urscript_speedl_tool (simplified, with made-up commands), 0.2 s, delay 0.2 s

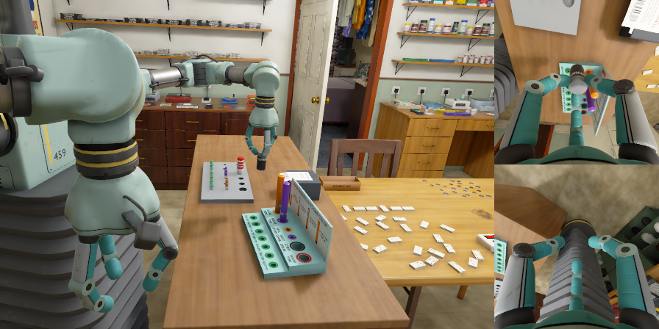R -136 290 323, 1 100 0, -99 1 -16, 43, tips 0 -29 147, 26 15 147, -25 15 146. L 64 370 1030, 0 100 1, 72 -1 69, 25, tips 0 22 146, 17 -9 145, -17 -11 146. Base. Camera 592, 2 37 93, 100 -4 0

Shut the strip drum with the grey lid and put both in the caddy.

right: speedl(in_tool([0.000, 0.000, 0.000, 0.00, 0.00, 0.00]), a=5)
right: rq_move(178)
right: set_thumb([0.000, 0.000, 0.000])
right: set_index([0.000, 0.000, 0.000])
right: set_middle([0.000, 0.000, 0.000])
left: speedl(in_tool([-0.204, -0.109, -0.040, 0.00, -0.04, -0.41]), a=5)
left: rq_move(237)
left: set_thumb([0.000, 0.000, 0.000])
left: set_index([0.000, 0.000, 0.000])
left: set_middle([0.000, 0.000, 0.000])
set_base([0.000, 0.000, 0.00])
